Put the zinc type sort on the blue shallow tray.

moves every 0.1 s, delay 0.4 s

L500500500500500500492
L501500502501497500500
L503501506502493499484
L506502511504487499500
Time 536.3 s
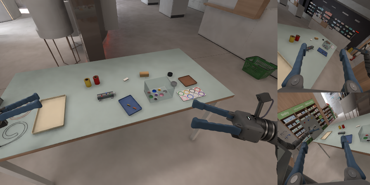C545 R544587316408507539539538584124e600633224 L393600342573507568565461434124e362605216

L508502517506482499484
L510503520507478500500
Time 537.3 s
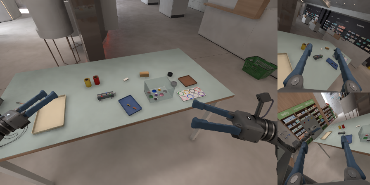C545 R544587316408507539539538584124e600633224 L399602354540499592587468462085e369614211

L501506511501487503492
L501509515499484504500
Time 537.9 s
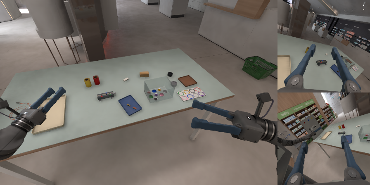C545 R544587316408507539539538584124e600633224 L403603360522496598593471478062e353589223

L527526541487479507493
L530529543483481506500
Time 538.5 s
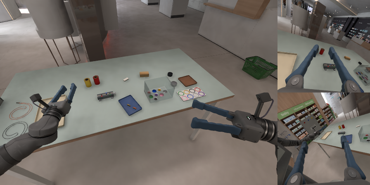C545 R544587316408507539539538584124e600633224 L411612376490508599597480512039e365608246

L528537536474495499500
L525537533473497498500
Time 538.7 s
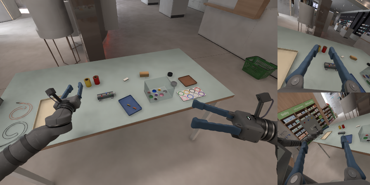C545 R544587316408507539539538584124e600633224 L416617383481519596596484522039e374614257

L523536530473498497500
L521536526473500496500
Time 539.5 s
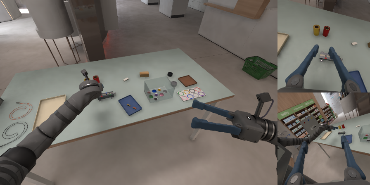C545 R544587316408507539539538584124e600633224 L430640403477567571594498533039e401613288

hold
hold
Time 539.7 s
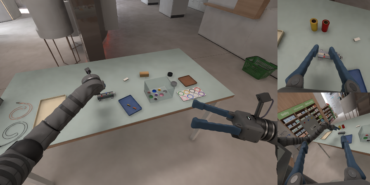C545 R544587316408507539539538584124e600633223 L432644405479575563595499532039e405611292

hold
hold
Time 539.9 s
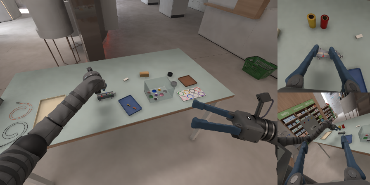C545 R544587316408507539539538584124e600633224 L433647405481579559595500530039e407609294

L500500500500500500478
L500502501
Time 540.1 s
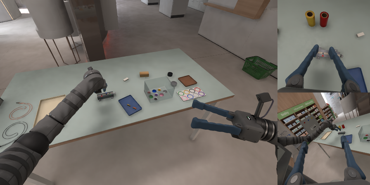C545 R544587316408507539539538584124e600633223 L434648406482580557595500530039e407609295

L500504501
L501506501
L501507501500501500500
L501508501
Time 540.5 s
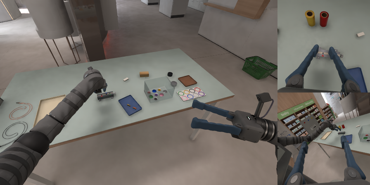C545 R544587316408507539539538584124e600633224 L433648406482580557595500530039e407609295

L501508501
L500508501
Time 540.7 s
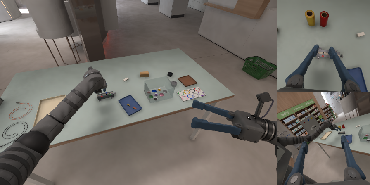C545 R544587316408507539539538584124e600633223 L433648406482580557595500530023e408609295

L501508500
L500508500
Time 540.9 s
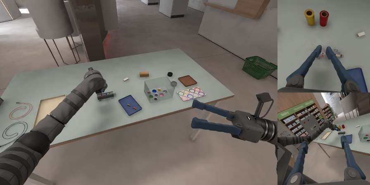C545 R544587316408507539539538584124e600633223 L434649406482580557595500530017e408609295

L500508500
L500508500
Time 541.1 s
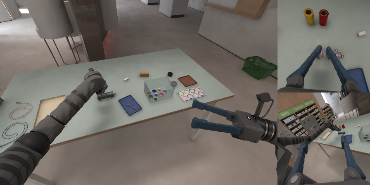C545 R544587316408507539539538584124e600633223 L434651406482580557596500529017e408609295

L500508500
L500508500
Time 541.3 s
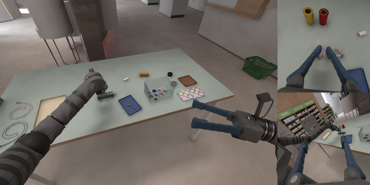C545 R544587316408507539539538584124e600633223 L434652406482580557596501529017e408609295

L500508500
L500500500
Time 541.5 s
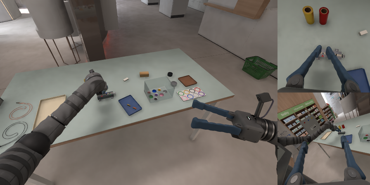C545 R544587316408507539539538584124e600633223 L434653406482580557596500529017e408610295

hold
hold
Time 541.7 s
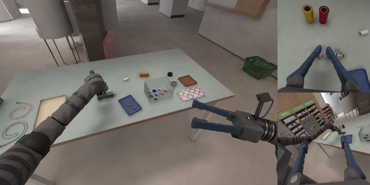C545 R544587316408507539539538584124e600633223 L434654406482580557596500529017e408610295

hold
hold
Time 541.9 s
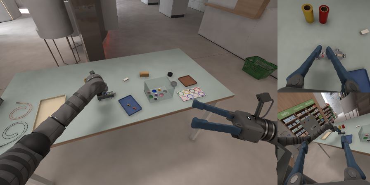C545 R544587316408507539539538584124e600633224 L434655406482580557596500529017e408610295

hold
L500502500
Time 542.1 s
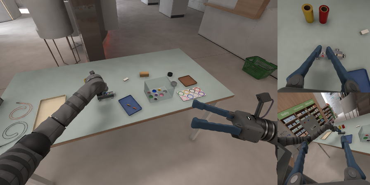C545 R544587316408507539539538584124e600633224 L434655406482580557596500529017e408610295

L500503500500500500483
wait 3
L499503500
hold
hold
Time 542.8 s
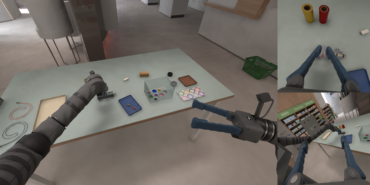C545 R544587316408507539539538584124e600633224 L434655406482580557596500529017e408610295

hold
L500492500
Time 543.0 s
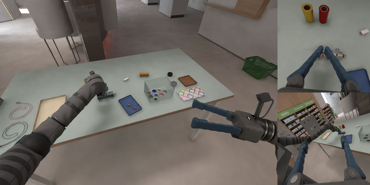C545 R544587316408507539539538584124e600633224 L434655406482580557596500529005e408610294

L501481500
L508472498500501500500
L518470495500503500500
L534477491500506500500
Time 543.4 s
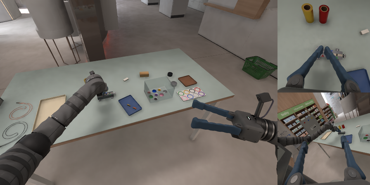C545 R544587316408507539539538584124e600633224 L434655406482580557596500529005e408610295

L547484487499509500500
L557492484499510500500
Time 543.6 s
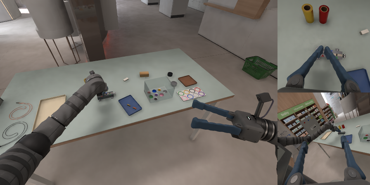C545 R544587316408507539539538584124e600633223 L434652406482580557596500529005e408609295

L561498482499511500500
L562505482499511500500
